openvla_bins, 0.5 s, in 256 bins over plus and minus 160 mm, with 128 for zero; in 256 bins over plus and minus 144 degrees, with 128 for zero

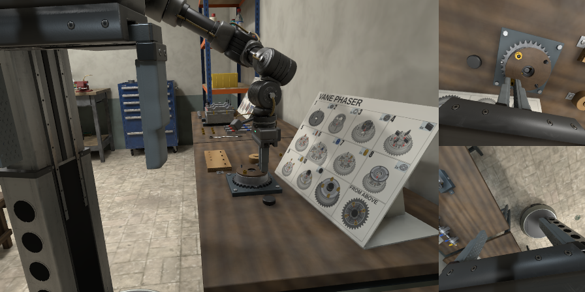R -106 3 209, 3 96 28, -99 0 10, 110. L 129 60 808, 3 96 27, -10 -27 96, 9. Base. Camera 352, -3 -96 -27

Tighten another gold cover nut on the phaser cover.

128 128 128 128 128 128 255 128 128 128 129 160 137 0 128 128 128
